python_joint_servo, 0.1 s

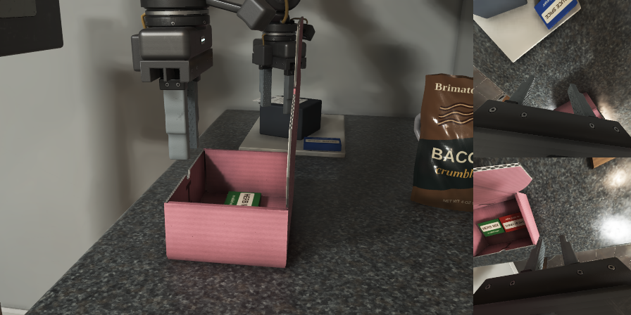R joints 110 21 -116 95 -70 16 -29, 559 -182 182, 2 0 -100, 20 -98 0, 30. L joints 109 33 -124 101 -64 11 27, 532 282 129, 0 0 -100, 78 -63 0, 66. Torso joints 844. Base. Camera 787 -645 333, -33 89 -31, 94 34 0
right.servo_j([1.928, 0.362, -2.018, 1.652, -1.221, 0.285, -0.503])
right.gripper.move(0.030)
left.servo_j([1.908, 0.584, -2.168, 1.770, -1.116, 0.199, 0.472])
left.gripper.move(0.066)
torso.move(0.844)
base.move(0.000, 0.000, 0.000)

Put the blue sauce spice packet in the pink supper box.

right.servo_j([1.929, 0.362, -2.018, 1.652, -1.222, 0.286, -0.503])
left.servo_j([1.886, 0.639, -2.204, 1.578, -1.125, 0.249, -0.087])
